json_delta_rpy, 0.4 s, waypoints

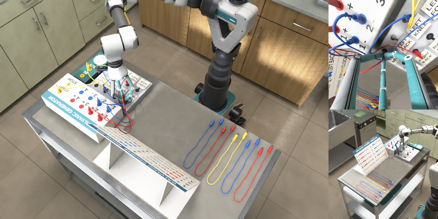R 632 -137 94, 5 13 -99, -99 -11 -7, 4, tips 0 -7 200, 8 5 200, -7 4 201. Base. Camera 1078 501 1157, -41 -36 -84, -67 74 1

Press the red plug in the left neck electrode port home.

{"arm": {"position": {"x": 0.0, "y": 0.0, "z": -12.0}, "rotation": {"roll": 0.3, "pitch": -0.3, "yaw": 0.0}, "grip": 0.00, "thumb": {"thumb_x": 0.0, "thumb_y": 7.0, "thumb_z": -3.0}, "index": {"index_x": -9.0, "index_y": -5.0, "index_z": -4.0}, "middle": {"middle_x": 10.0, "middle_y": -6.0, "middle_z": -5.0}}, "base": {"forward": 0.0, "left": -0.4, "turn_left": 0.0}}
